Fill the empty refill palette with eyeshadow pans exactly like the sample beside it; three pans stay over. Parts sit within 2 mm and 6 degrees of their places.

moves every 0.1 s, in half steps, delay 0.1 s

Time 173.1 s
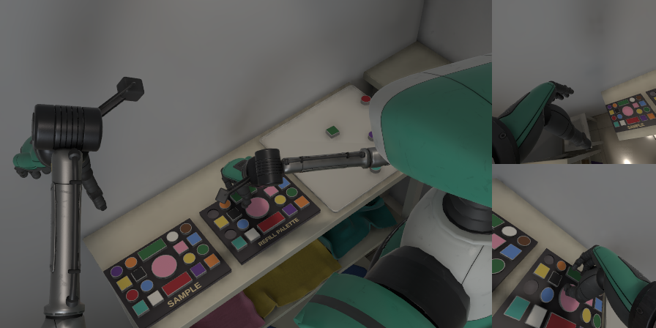C549 R487754452500600500443499582020t516523624i515571625m507544572r490541563l478540556e585709436 L432651383499600500574501432096t515512623i521394624m504394625r487393622l472396602e454649294

R574500573m500500502r500500502
R574500573500500498500l500500502
R574500573r500500501
R574500573
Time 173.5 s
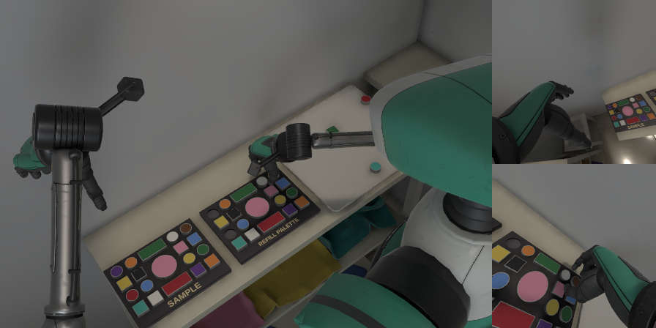C549 R503754468500600501443499582020t516523624i515572625m507544574r490540566l479539559e601706443 L432651383499600500574501432096t515512623i521394624m504394625r487393622l472396602e454649294

R574500573
R574500573t499499500e563460520
R574500573
R574500573
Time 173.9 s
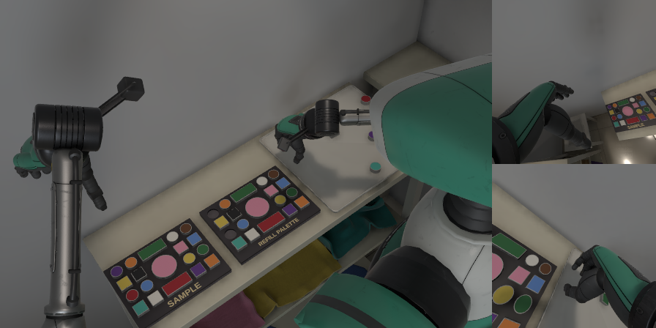C549 R519754483500600501443499582020t515522624i515572625m507544574r490540566l479539560e616699447 L432651383499600501574501432096t515512623i521394624m504394625r487393622l472396602e454649294

R574502573
R574500573
R574500573
R574500573
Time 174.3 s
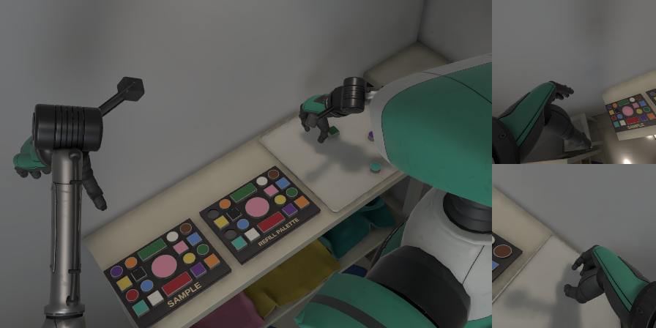C549 R535754499500600501443499582021t515522624i515572625m507544574r490540566l479539560e627690449 L432651383499600500574501432096t515512623i521394624m504394625r487393622l472396602e454649294

R574500573
R574498573
R574500573500500498500
R574502573
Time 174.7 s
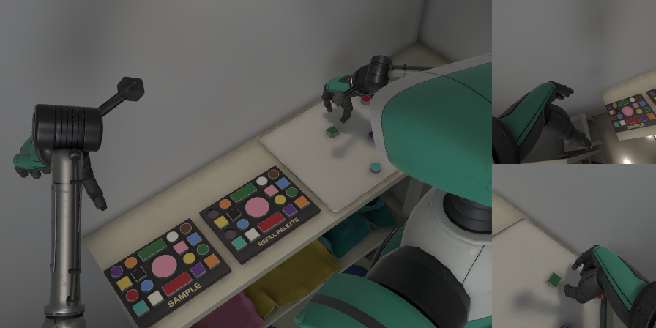C549 R551754515500600501443499582021t515522624i515572625m507544574r490540566l479539560e634682450 L432651383499600500574501432096t515512623i521394624m504394625r487393622l472396602e454649294

R572500572
R569500567
R558502556
R544506544
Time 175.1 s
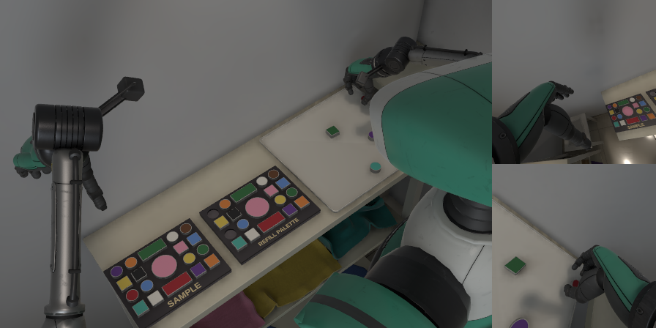C549 R566754529500600500443500582021t515522624i515572625m507544574r490540566l479539560e635678451 L432651383499600500574501432096t515512623i521394624m504394625r487393622l472396602e454649294

R528514528
R515520514
R505514505
hold
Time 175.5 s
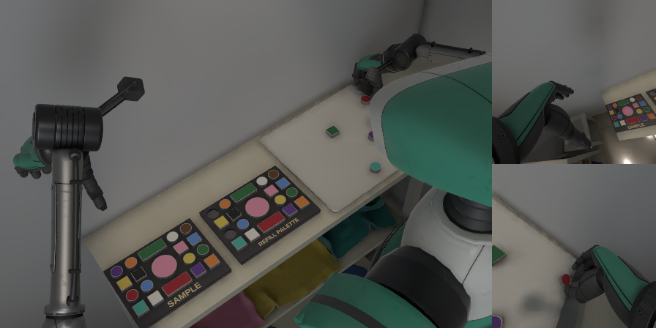C549 R571757535500600500443500582021t515522624i515572625m507544574r490540566l479539560e634680451 L432651383499600500574501432096t515512623i521394624m504394625r487393622l472396602e454649294

R500500500
hold
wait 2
R500510498
R501522496
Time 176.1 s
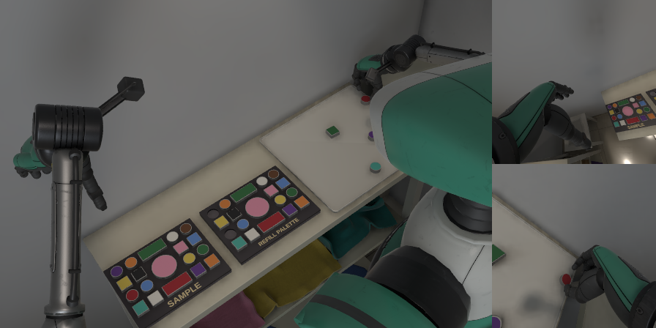C549 R571758535500600500443500582021t515522624i515572625m507544574r490540566l479539560e633681451 L432651383499600500574501432096t515512623i521394624m504394625r487393622l472396602e454649294

R500524498
R500516500t500502500i499498500
R500510500i500499500
Rt501506499i501495499m500500498r500500499l500500499
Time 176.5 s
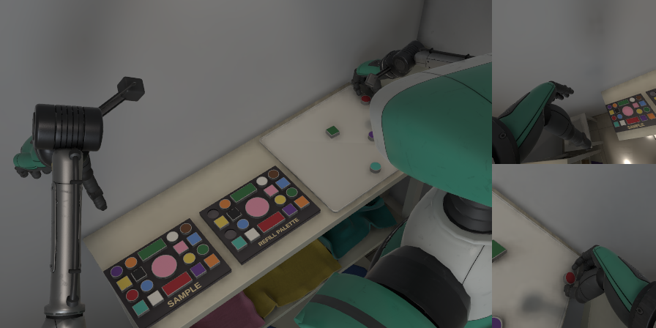C549 R571762534500600500443500582021t515522624i515572625m507544574r490540566l479539560e632683451 L432651383499600500574501432096t515512623i521394624m504394625r487393622l472396602e454649294

Rt500502500i500497500m499500500r500499500l501500500
Rt500502500i500497500m500500499r500500499
Rt500499501i499501501m500500501r500500501
R500500500t500502501i500497501
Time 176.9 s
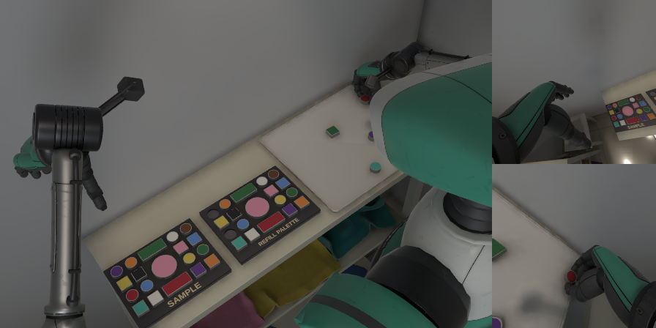C549 R571763534500600500443500582015t515526624i515568625m506544574r490540566l479539559e631683451 L432651383499600500574501432096t515512623i521394624m504394625r487393622l472396602e454649294

Rt500503500i500496500
Rt500505500i500494500
Rt500501500i500498500
Rt500505499i500494499m500500499r500500499l500500499
Rt500509498i501490497m500500497r500500497l500500498
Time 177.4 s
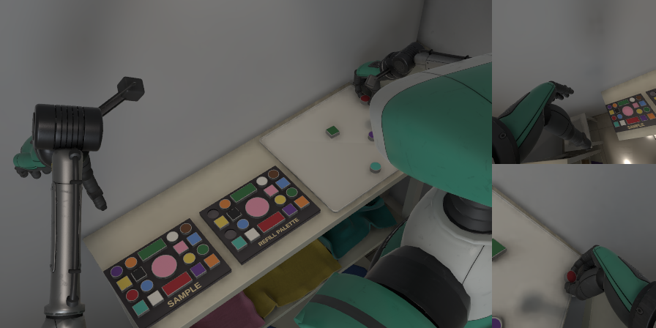C549 R571763534500600500443500582013t515527625i515566626m507544574r490540566l479539560e631683451 L432651383499600500574501432096t515512623i521394624m504394625r487393622l472396602e454649294

R500498500t501512497i502487496l500500497
R500490500m500500497r500500497
R500482498t501513497i502488497m500500497r500500497l501500497
R499474496500498500500m500500497r500500497
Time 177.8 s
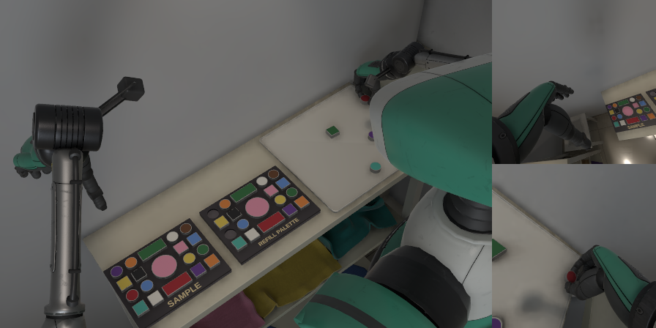C549 R571762534500600500443500582011t515528624i515564625m507544571r490540563l479539557e632683451 L432651383499600500574501432096t515512623i521394624m504394625r487393622l472396602e454649294

R494468492500496500500m500500497r500500497l501501498
R482472481500490500500m500500497r500500497l500500498
R470478465500486500500
R453486449500484500500m500500497r500501497l500500498
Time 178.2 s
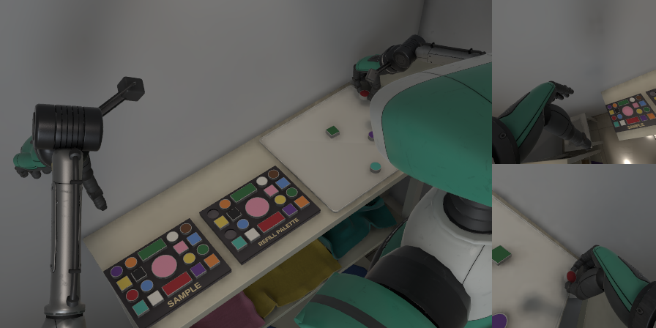C549 R569756532500600501440499580011t515528625i515565626m507544568r490540560l479540554e634679451 L432651383499600500574501432096t515512623i521394624m504394625r487393622l472396602e454649294

R442492436500482500500e506488501
R434498425498482500500m500500497l500501498
R431498422498482501500
R430500420498482501500m500501498r499501499l500501499
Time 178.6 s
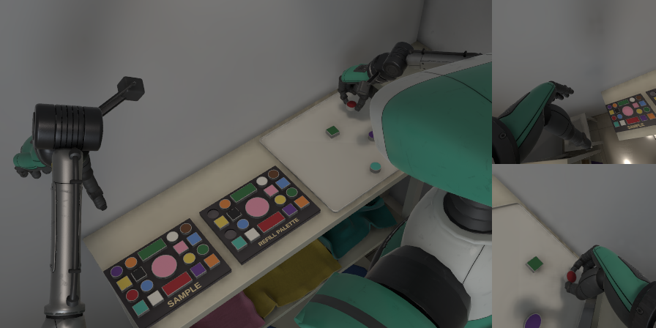C549 R558754520501600501430500572011t515528625i515565626m507544564r490541557l479540552e636677451 L432651383499600500574501432096t515512623i521394624m504394625r487393622l472396602e454648294

R430498420500482500500
R430498420500482500500
R429498422500482502500r500502499l500501500
R429500422500482502500
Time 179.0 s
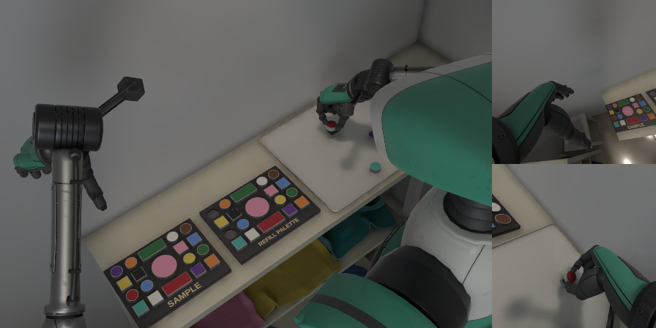C549 R543754503501600501421500562012t515528625i515565626m507545563r490541556l478541551e634681451 L432651383499600500574501432096t515512623i521394624m504394625r487393622l472396602e454648294

R429500422500482502500
R429498422498482500500
R429498422498482500500
R429498422500482500500
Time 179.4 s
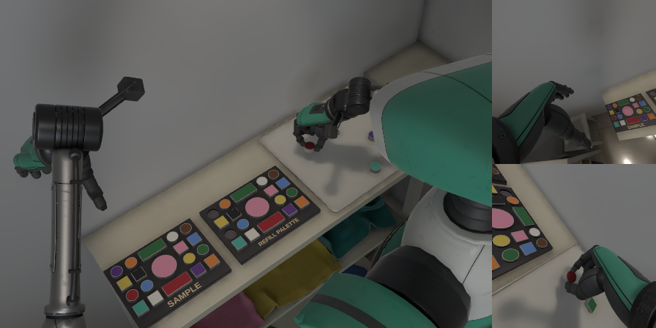C549 R527754486500600501414500551012t515528625i515565626m507545563r490543556l478542551e628688450 L432651383499600500574501432096t515512623i521394624m504394625r487393622l472396602e454648294

R431500422500482500500
R429498422500482502500e452530496
R430498420500482502500e448528495
R431498422500482502500e444528492
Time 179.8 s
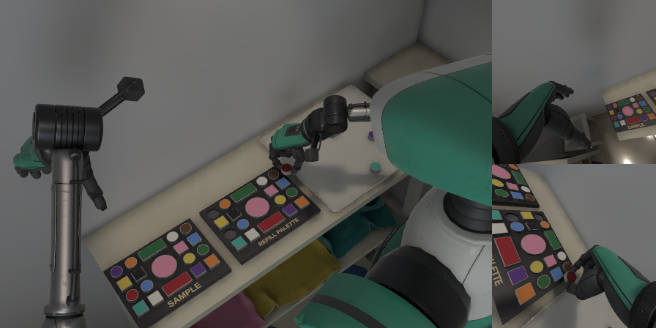C549 R512754469500600500408500538012t515528625i515565626m507545563r490543556l478542551e618696449 L432651383499600500574501432096t515512623i521394624m504394625r487393622l472396602e454648294

R431498422500482500500
R431500422500482500500
R429498424502482500500
R433498425501482502500
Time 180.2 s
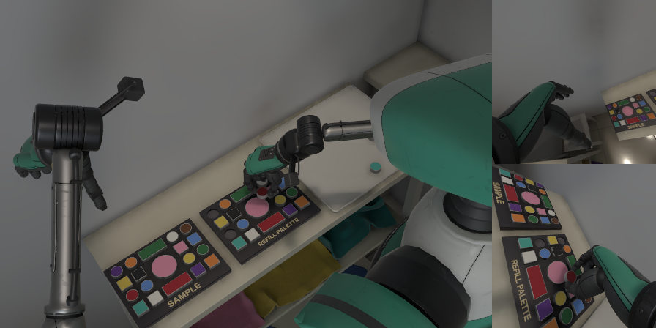C549 R497754452500600500403500526012t515528625i515565626m507545563r490543556l478542551e605702446 L432651383499600500574501432096t515512623i521394624m504394625r487393622l472396602e454648294

R436500428500482502500
R447506441500484500500
R458512454500486500500
R474518471500490502500
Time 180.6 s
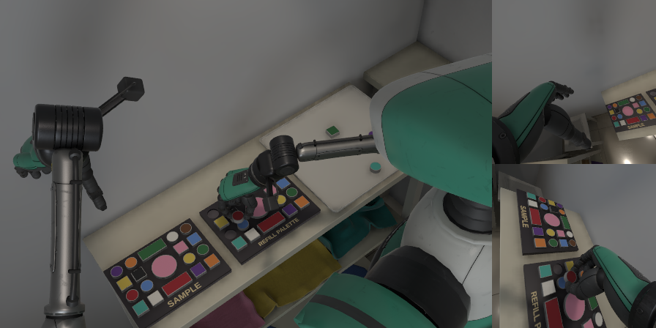C549 R483755437500600501401500513012t515528625i515565626m507545563r490543556l478542551e592706442 L432651383499600500574501432096t515512623i521394624m504394625r487393622l472396602e454648294

R487520484500494500500
R496514493500496500500
hold
R502500500
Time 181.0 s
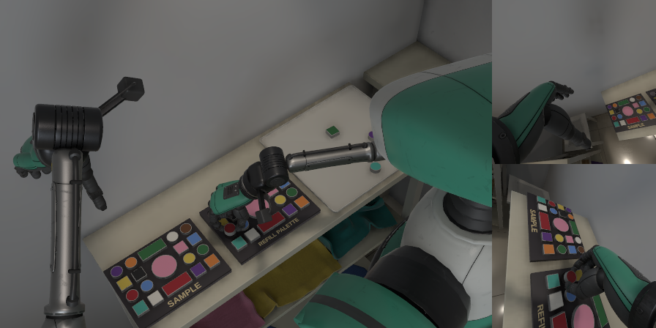C549 R479758433500600501400500507012t515528625i515565626m507545563r490543556l478542551e588707440 L432651383499600500574501432096t515512623i521394624m504394625r487393622l472396602e454648294

hold
hold
hold
R500506500
R500512500
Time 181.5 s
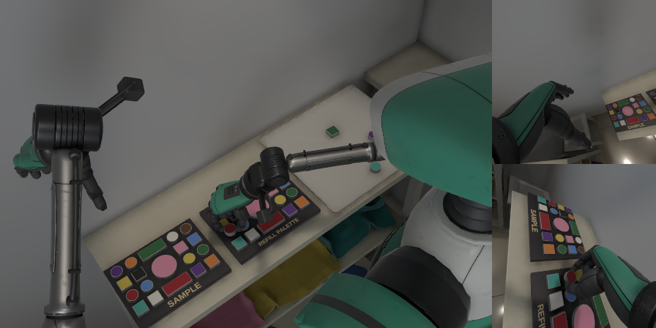C549 R479759433500600501400500507012t515528625i515565626m507545563r490543556l478542551e588707440 L432651383499600500574501432096t515512623i521394624m504394625r487393622l472396602e454648294

R500514500
R500512500
Rt502513497
hold
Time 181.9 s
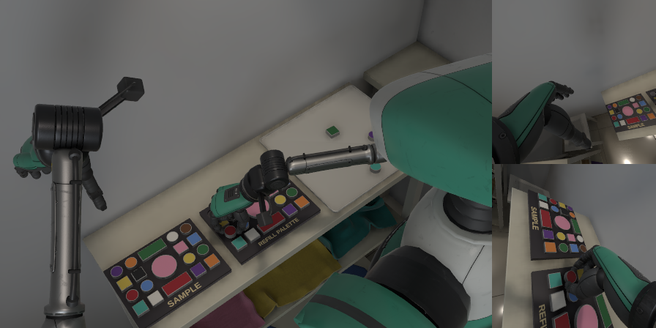C549 R479761433500600500400500507012t515528625i515565626m507545563r490543556l478542551e588707439 L432651383499600500574501432096t515512623i521394624m504394625r487393622l472396602e454648294

hold
hold
hold
R502500500t501506499i501494499
R502498500t499500500i500499500
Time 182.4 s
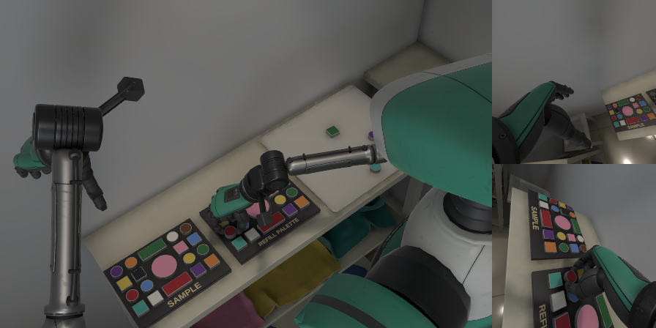C549 R479761433500600501400500507012t515528625i515565626m507545563r490543556l478542551e588707439 L432651383499600500574501432096t515512623i521394624m504394625r487393622l472396602e454648294

R500498500t500499500i500501500
R500496500t500498500i500501500
R500490500t500498500i500502500
R500482500t500497500i500502500
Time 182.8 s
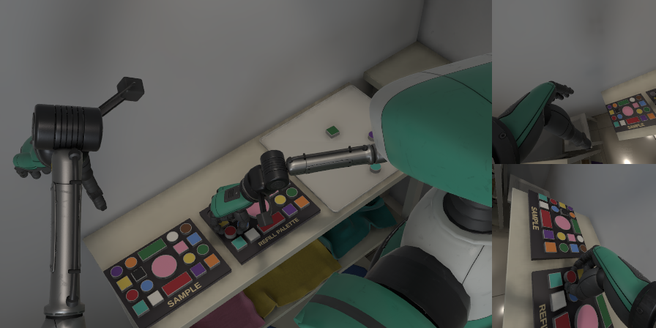C549 R479761433500600501400500507015t515526625i515567626m507545563r490543556l478542551e588707439 L432651383499600500574501432096t515512623i521394624m504394625r487393622l472396602e454648294

R503476503t500497500i500504500m500499504r500498504l501498502
R509474506t500500499i500500499m500499506r500499503l501498503
R521476516t500498499i500503499r500498507l501498506
R536480528t500498500m499500506
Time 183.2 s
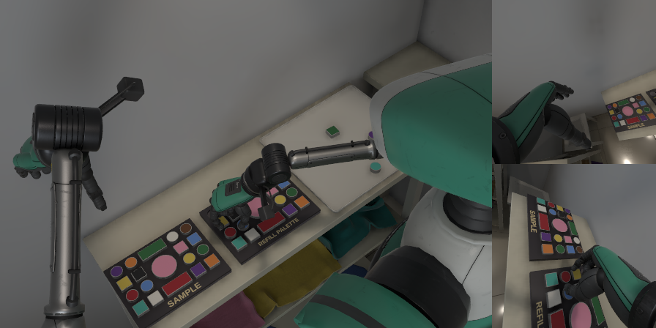C549 R480756434500600501400500507017t515524624i515569626m507544567r490542559l479540553e589706441 L432651383499600500574501432096t515512623i521394624m504394625r487393622l472396602e454648294

R556488541m499500506r500500504l500499503e555480528
R570494551r500500502l500500502
R580498560r500500502l500500502
R583498563
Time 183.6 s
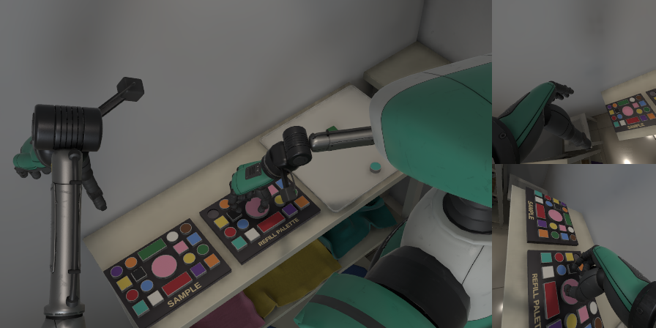C549 R493753443499600501400499507021t515522625i515572625m506544573r490541564l479539558e600702446 L432651383499600500574501432096t515512623i521394624m504394625r487393622l472396602e454649294

R586500561m500500501r500500502
R583500563r500499501
R583502563
R585502563
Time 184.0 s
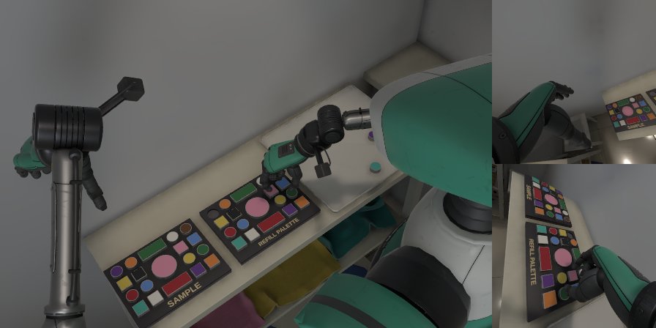C549 R511753457499600501400499507021t515522625i515572625m506543574r490540566l479539559e617694450 L432651383499600501574501432096t515512623i521394624m504394625r487393622l472396602e454649294

R585500563
R585500565
R585502563
R585500563500502498500
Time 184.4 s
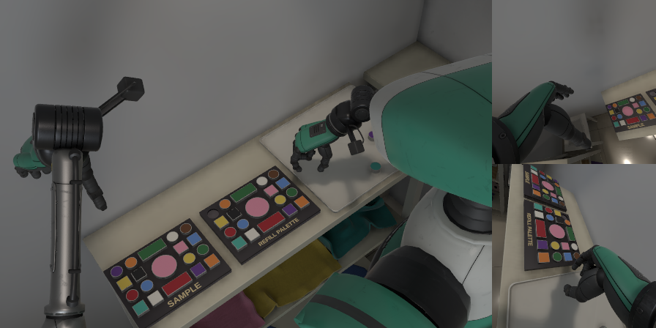C549 R529754471499600501400499507021t515522625i515572625m506543574r490540566l479539559e631683451 L432651383499600500574501432096t515512623i521394624m504394625r487393622l472396602e454649294

R585500565
R585502565
R585502563
R585500563499500498500
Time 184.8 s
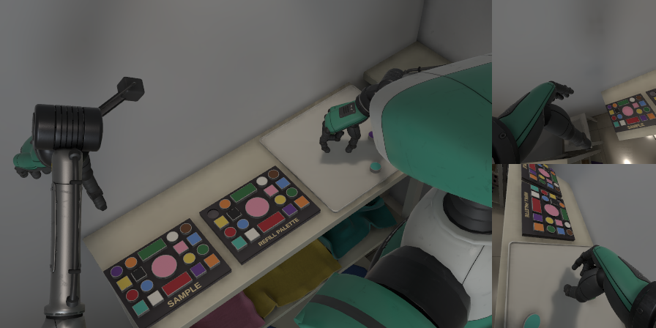C549 R548753484499600501400499507021t515522625i515572625m506543574r490540566l479539559e640671451 L432651383499600500574501432096t515512623i521394624m504394625r487393622l472396602e454649294

R582500560
R576502557
R566506550
R552510538
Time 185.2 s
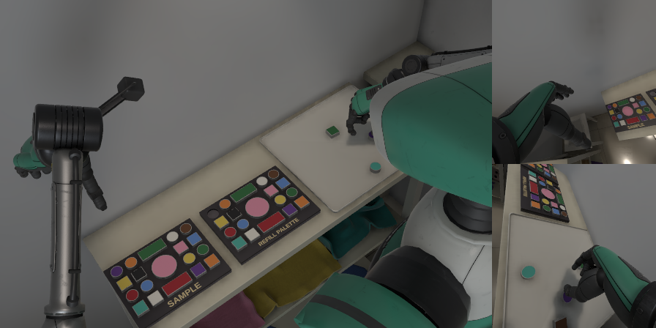C549 R565754497499600500400499507021t515522625i515572625m506543574r490540566l479539559e644665450 L432651383499600500574501432096t515512623i521394624m504394625r487393622l472396602e454649294

R533518523
R516522510500500498500
R505516503
R502504500
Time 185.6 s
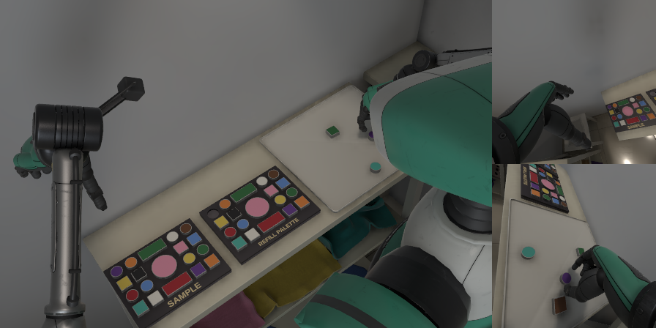C549 R571757501500600500400500507021t515522625i515572625m506543574r490540566l479539559e644666450 L432651383499600500574501432096t515512623i521394624m504394625r487393622l472396602e454649294

hold
hold
hold
R498510500
R494520499
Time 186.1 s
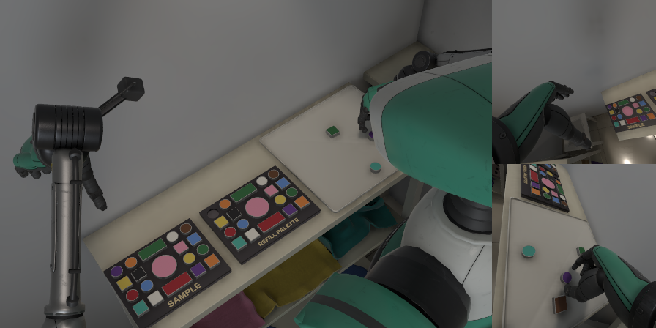C549 R571758501500600500400500507021t515522625i515572625m506543574r490540566l479539559e644666450 L432651383499600500574501432096t515512623i521394624m504394625r487393622l472396602e454649294

R497520497
R499514498t500504500i499498500
R500510500t500503500i500499500
Rt501507499i501494499m500500499r500500499l500500499
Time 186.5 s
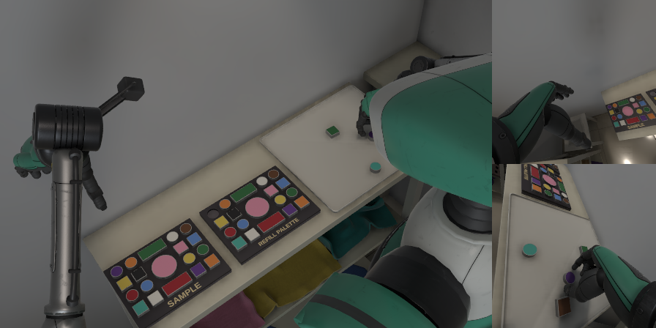C549 R570761501500600500400500507020t515522625i515572625m506543574r490540566l479539559e643670449 L432651383499600500574501432096t515512623i521394624m504394625r487393622l472396602e454649294

Rt500501500i500497500m500500501r500501500l500500501
R500500500t500504499i500497500m501500500l501500500
Rt500501500i499501500m500500501r500500501
Rt500504500i500496500
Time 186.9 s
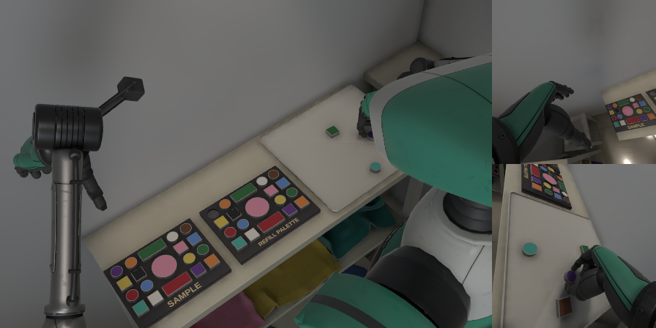C549 R570762501500600500400500507014t515527624i515569625m506543574r490541566l479539559e642670449 L432651383499600500574501432096t515512623i521394624m504394625r487393622l472396602e454649294

hold
Rt500504500
Rt500503499i500498499r500500499
Rt501507498i501494498m500500498r500500497l500500498
Rt501510497i501490497m500500497
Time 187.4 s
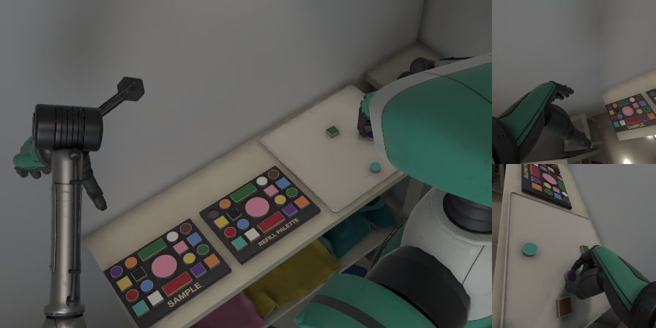C549 R570762501500600500400500507011t515529624i515568625m506543574r490540566l479539559e642670449 L432651383499600500574501432096t515512623i521394624m504394625r487393622l472396602e454649294

R500498500r500500497l500500497
R500490500t500510498i501490498m500500497r500500497
R500480500m500500497r500500497l501501498
R497472497m500500497r500500497l501501498
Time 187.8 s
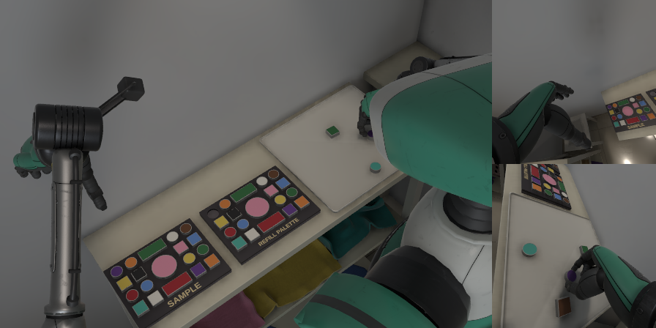C549 R570761501500600501400500507010t515530624i515567625m506543571r490540562l479539556e643670449 L432651383499600500574501432096t515512623i521394624m504394625r487393622l472396602e454649294

R491468496t501510497m500500497r500500497l500501498
R476472488
R460478479m500500497r500501497l500500498
R438486468500500502500
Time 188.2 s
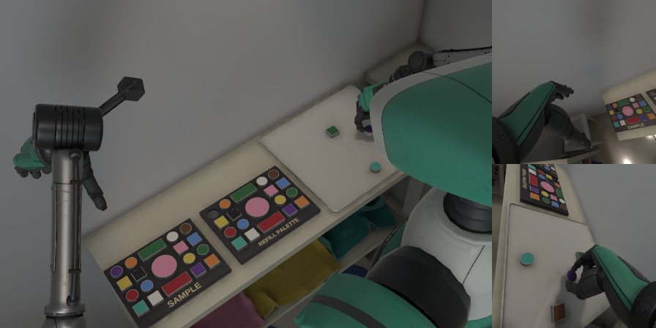C549 R567755499500600501400500507010t515530624i515567625m506543567r491540559l479540554e644666450 L432651383499600500574501432096t515512623i521394624m504394625r487393622l472396602e454649294

R422492459m500500497l500501498
R411496452
R408498450m500501498r499501499e468536510
R406498449
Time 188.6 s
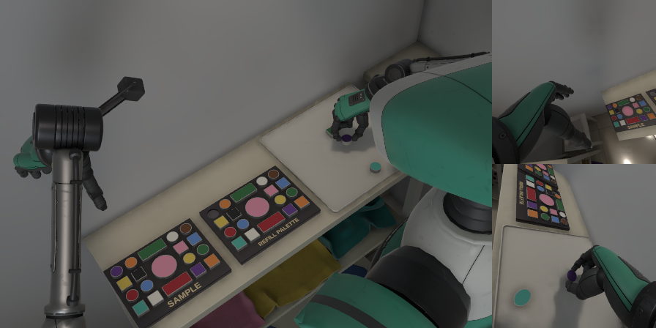C549 R550754490500600500400500507010t515530624i515567625m506543564r491541557l478541552e640671451 L432651383499600500574501432096t515512623i521394624m504394625r487393622l472396602e454649294

R405496451
R408498450m500501499r500502499
R407498451501500502500
R405500451
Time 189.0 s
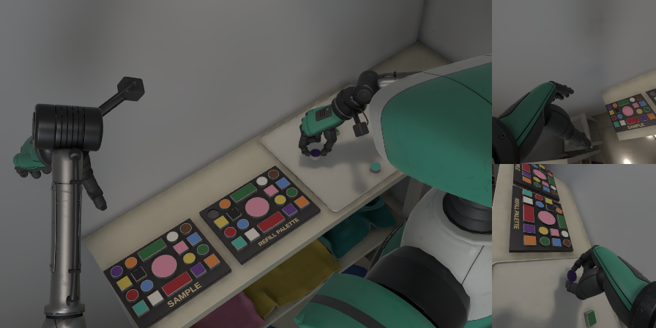C549 R530754480500600500400500507011t515530624i515567625m506545563r490542556l478541551e631680453 L432651383499600500574501432096t515512623i521394624m504394625r487393622l472396602e454649294

R408500450
R408498450
R407498451
R407498451
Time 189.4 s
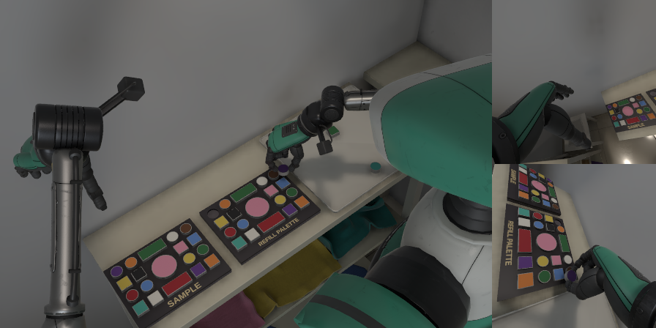C549 R509754469500600501400500507011t515530624i515567625m506545563r490543556l478541551e617691452 L432651383499600500574501432096t515512623i521394624m504394625r487393622l472396602e454649294

R407498451e418526491
R408498449
R407498451
R411500452
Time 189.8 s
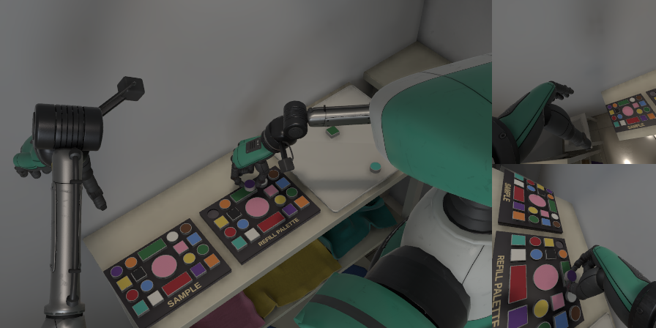C549 R489754459500600500400500507011t515530624i515567625m506545563r490543556l478541551e600697450 L432651383499600500574501432096t515512623i521394624m504394625r487393622l472396602e454649294

R415500453
R427506461
R445514472
R466522481
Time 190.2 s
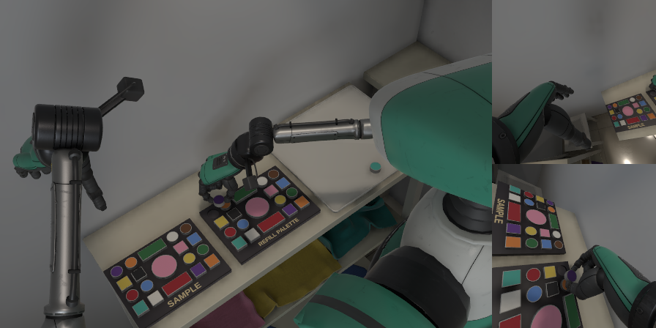C549 R472755450500600500400500507011t515530624i515567625m506545563r490543556l478541551e582700445 L432651383499600500574501432096t515512623i521394624m504394625r487393622l472396602e454649294

R482522489
R495514497
R500504500
hold
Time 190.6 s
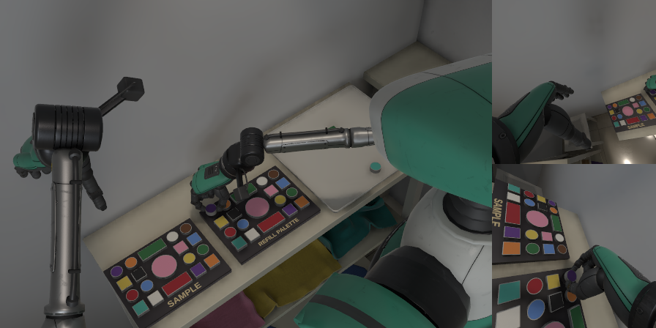C549 R469759448500600501400500507011t515530624i515567625m506545563r490543556l478541551e577701442 L432651383499600500574501432096t515512623i521394624m504394625r487393622l472396602e454649294

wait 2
R502506499t502509497
R504512499500498500500
R504514499
R502510499
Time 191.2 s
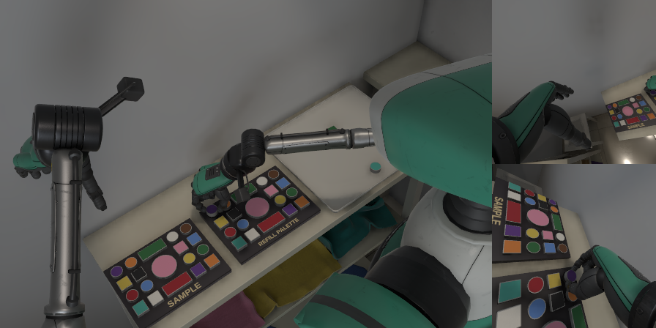C549 R469760448500600501400500507011t516530624i515567625m506545563r490543556l478541551e577702441 L432651383499600500574501432096t515512623i521394624m504394625r487393622l472396602e454649294

hold
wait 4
Rt501505499i501495499
Rt500499500i500499500
R500498500i500501500
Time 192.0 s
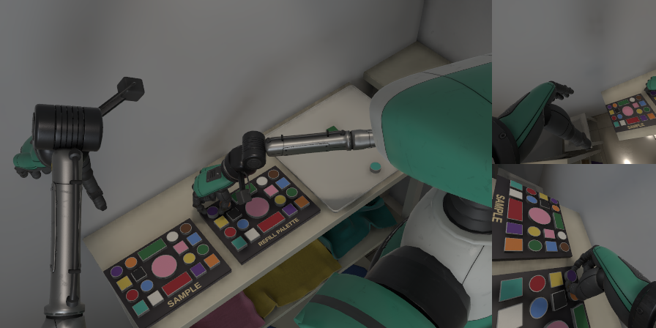C549 R469761447500600501400500507011t516530624i515567625m506545563r490543556l478541551e577702441 L432651383499600500574501432096t515512623i521394624m504394625r487393622l472396602e454649294

R500496500t500499500i500502500
R500490500t500499500i500502500
R502480500t500501500i500499500
R503464503t500494500i500505500m500500501r500499501l500500501
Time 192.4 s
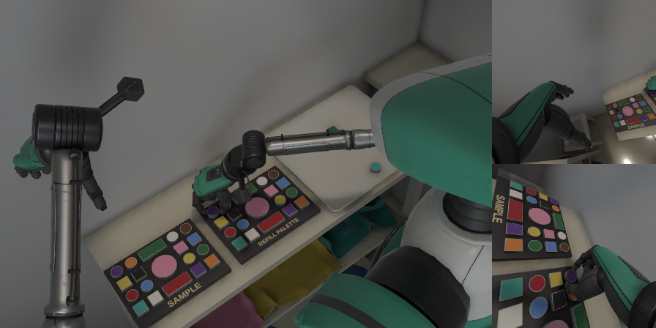C549 R469760447500600501400500507014t516528624i515569625m506545563r490543556l478541551e577702441 L432651383499600500574501432096t515512623i521394624m504394625r487393622l472396602e454649294

R509450504t500487500i500511500m500499505r500498504
R522436512t499482500i500515500m500498507r500499503l500498505e526480529
R534426521m500498508r500498506l500499503e537474534
R550426531m500500506r500499505l501497504
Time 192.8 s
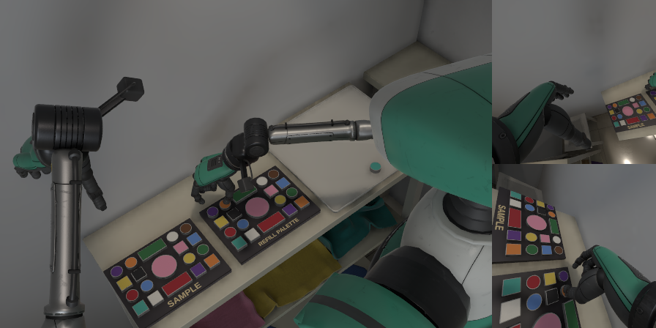C549 R472750449500600501400500507029t516517624i515579625m506544567r490542559l478541553e581699445 L432651383499600500574501432096t515512623i521394624m504394625r487393622l472396602e454649294

R563434537m500500505r500500504l501498503
R568446540r500500503l501499503
R566456540
R554470530r500500502
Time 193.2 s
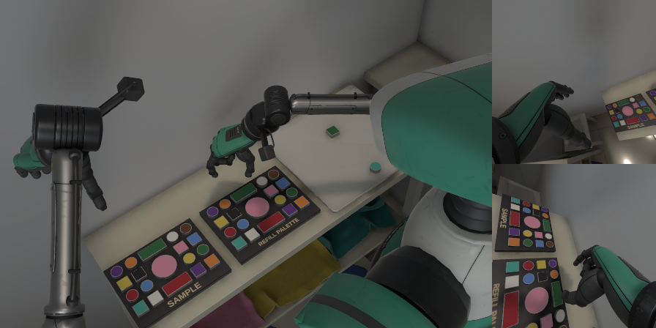C549 R484736456499600501400499507039t515510624i515584625m506543574r490541564l479538558e593694452 L432651383499600500574501432096t515512623i521394624m504394625r487393622l472396602e454649294

R538482522r500500501l500501501
R518490511
R505496503
R500500500
